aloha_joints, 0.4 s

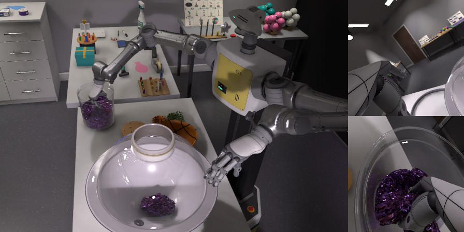R joints 32 83 -55 91 81 -52 10, 523 -612 89, -40 -9 -91, 91 10 -41, 23, tips 15 29 135, 25 68 136, 6 67 136, -11 67 132. L joints 80 108 -66 109 -97 43 -148, 596 433 507, 38 0 -93, -93 0 -38, 104, tips 9 10 133, 25 -112 135, 6 -113 135, -11 -113 131. Torso joints 761. Base. Camera 1102 822 1204, -49 -62 -62, -81 59 5
[1.392, 1.878, -1.145, 1.895, -1.685, 0.759, -2.579, 1.00, 0.009, 0.010, 0.133, 0.025, -0.112, 0.135, 0.006, -0.113, 0.135, -0.011, -0.113, 0.131, 0.551, 1.449, -0.966, 1.581, 1.410, -0.913, 0.172, 0.22, 0.015, 0.029, 0.135, 0.025, 0.068, 0.136, 0.006, 0.067, 0.136, -0.011, 0.067, 0.132, 0.761, 0.000, 0.000, 0.000]

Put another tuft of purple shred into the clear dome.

[1.392, 1.877, -1.144, 1.895, -1.686, 0.759, -2.579, 1.00, 0.009, 0.010, 0.133, 0.025, -0.112, 0.135, 0.006, -0.113, 0.135, -0.011, -0.113, 0.131, 0.548, 1.452, -0.966, 1.583, 1.414, -0.914, 0.170, 0.00, 0.017, 0.052, 0.127, 0.023, 0.053, 0.131, 0.006, 0.058, 0.132, -0.011, 0.059, 0.131, 0.761, 0.000, 0.000, 0.000]
